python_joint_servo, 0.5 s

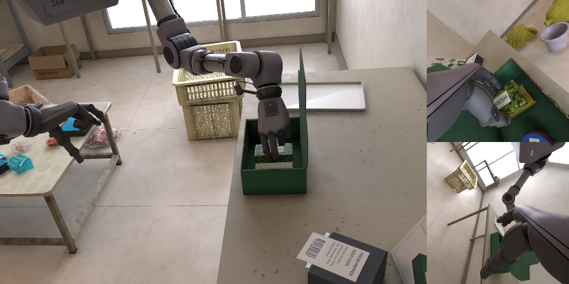R joints 8 29 116 96 -100 -92, 399 -183 1014, 24 50 -83, -55 78 31, 96, tips 15 -13 123, 26 104 125, 5 106 125, -11 40 66, -27 37 60. L joints 28 -2 75 19 -71 -48, 622 199 882, 9 10 -99, -71 70 0, 51, tips 13 -5 124, 23 -71 125, 5 -71 125, -12 -43 56, -28 -40 51. Torso joints 532. Base. Camera 1285 -403 1512, -71 45 -54, 60 79 -13
right.servo_j([0.148, 0.501, 2.033, 1.682, -1.751, -1.602])
right.gripper.move(0.096)
right.move_thumb(0.015, -0.013, 0.123)
right.move_index(0.026, 0.104, 0.125)
right.move_middle(0.005, 0.106, 0.125)
right.move_ring(-0.011, 0.040, 0.066)
right.move_little(-0.027, 0.037, 0.060)
left.servo_j([0.482, -0.039, 1.303, 0.332, -1.237, -0.836])
left.gripper.move(0.051)
left.move_thumb(0.013, -0.005, 0.124)
left.move_index(0.023, -0.071, 0.125)
left.move_middle(0.005, -0.071, 0.125)
left.move_ring(-0.012, -0.043, 0.056)
left.move_little(-0.028, -0.040, 0.051)
torso.move(0.532)
base.move(0.000, 0.000, 0.000)

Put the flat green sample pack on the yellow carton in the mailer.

right.servo_j([0.149, 0.501, 2.032, 1.682, -1.751, -1.602])
right.move_thumb(0.015, -0.012, 0.123)
right.move_index(0.026, 0.105, 0.125)
right.move_ring(-0.011, 0.041, 0.066)
right.move_little(-0.027, 0.037, 0.059)
left.servo_j([0.480, -0.037, 1.204, 0.346, -1.141, -0.874])
left.gripper.move(0.036)
left.move_thumb(0.014, -0.011, 0.124)
left.move_index(0.023, -0.068, 0.125)
left.move_middle(0.005, -0.068, 0.125)
left.move_little(-0.028, -0.041, 0.051)
